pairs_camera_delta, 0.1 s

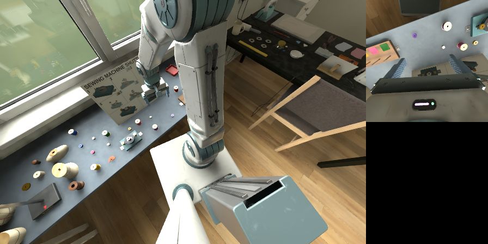R -140 -129 690, 0 42 91, -86 47 -21, 110. Base. Camera 764, 0 -43 -91

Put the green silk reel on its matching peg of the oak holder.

position x=-47 y=+26 z=+7 rotation rx=+0.0 ry=-1.1 rz=-1.1 grip=-39 | base forward=+0 left=+0 turn_left=+0.0
